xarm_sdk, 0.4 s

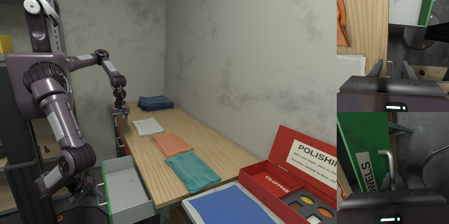R 198 -203 717, 66 -2 -75, -75 2 -66, 12. L 395 112 959, -1 1 -100, -100 4 1, 56. Base. Camera 187 -972 1441, 43 84 -34, 89 -45 3
right.set_servo_cartesian([198.1, -203.3, 717.4, -138.9, -0.1, -91.6])
right.set_gripper_position(90)
left.set_servo_cartesian([395.2, 112.1, 959.1, 179.5, 0.5, -92.3])
left.set_gripper_position(431)
base.move(0.0, 0.0, 0.0)

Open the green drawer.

right.set_servo_cartesian([177.4, -202.5, 716.0, -139.9, 0.0, -91.6])
right.set_gripper_position(0)
left.set_servo_cartesian([394.4, 112.2, 959.4, 179.6, 0.5, -92.3])
